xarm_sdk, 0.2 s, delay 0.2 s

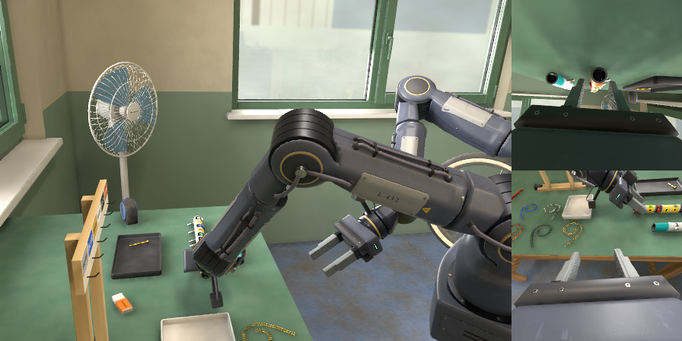R 388 189 91, 43 74 -52, 86 -51 0, 60. L 637 303 30, 65 -49 -58, 61 79 2, 42. Camera -31 913 582, 62 -72 -33, -75 -66 4
right.set_servo_cartesian([387.5, 188.5, 91.2, -179.9, -58.5, 59.5])
right.set_gripper_position(461)
left.set_servo_cartesian([637.0, 303.4, 30.0, 177.7, 54.4, 140.5])
left.set_gripper_position(323)

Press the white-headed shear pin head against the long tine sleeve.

right.set_servo_cartesian([387.4, 188.3, 91.4, -179.9, -58.6, 59.5])
left.set_servo_cartesian([615.2, 320.0, 89.2, 177.8, 54.3, 140.5])
